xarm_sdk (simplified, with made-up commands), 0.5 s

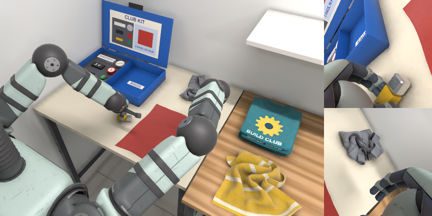R 683 -219 114, -1 0 -100, 95 31 -1, 33, tips 13 17 104, 20 62 105, 6 62 105, -8 34 55. L 530 110 27, -7 15 -99, -88 -47 0, 18, tips 13 -23 104, 19 -54 106, 5 -54 105, -8 -34 50. Base. Camera -35 -469 853, 59 40 -70, 55 -84 -1
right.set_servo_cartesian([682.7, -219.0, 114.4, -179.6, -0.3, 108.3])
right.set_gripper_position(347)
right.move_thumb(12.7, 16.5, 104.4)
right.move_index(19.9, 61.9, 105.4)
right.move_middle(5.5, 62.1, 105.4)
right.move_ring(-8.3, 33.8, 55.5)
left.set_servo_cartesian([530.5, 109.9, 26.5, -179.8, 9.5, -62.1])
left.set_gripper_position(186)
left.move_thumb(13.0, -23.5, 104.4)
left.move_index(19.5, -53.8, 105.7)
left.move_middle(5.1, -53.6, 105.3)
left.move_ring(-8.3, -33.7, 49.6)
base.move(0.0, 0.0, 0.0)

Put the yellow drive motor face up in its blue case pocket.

right.set_servo_cartesian([681.9, -219.2, 115.0, -179.6, -0.3, 108.3])
right.set_gripper_position(352)
right.move_thumb(12.8, 15.9, 104.4)
right.move_index(19.9, 62.0, 105.4)
right.move_middle(5.5, 62.2, 105.3)
right.move_ring(-8.3, 34.1, 55.8)
left.set_servo_cartesian([549.9, 158.2, 99.4, -175.4, 10.5, -68.9])
left.set_gripper_position(28)
left.move_thumb(13.9, -34.8, 101.5)
left.move_index(18.7, -48.1, 104.2)
left.move_middle(4.9, -48.5, 103.3)
left.move_ring(-8.3, -34.7, 47.6)
base.move(0.1, 0.0, 0.0)
